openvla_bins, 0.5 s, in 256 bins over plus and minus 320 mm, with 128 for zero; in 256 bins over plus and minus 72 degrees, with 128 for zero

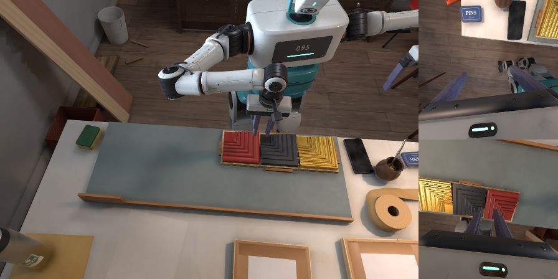R 180 -27 969, 1 54 84, -100 -7 5, 32. L 711 -201 1017, 1 53 85, -99 14 -8, 128. Base. Camera 975, -1 -53 -85

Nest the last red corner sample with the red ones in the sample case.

128 127 127 128 128 128 64 128 128 128 128 128 128 255 128 128 128
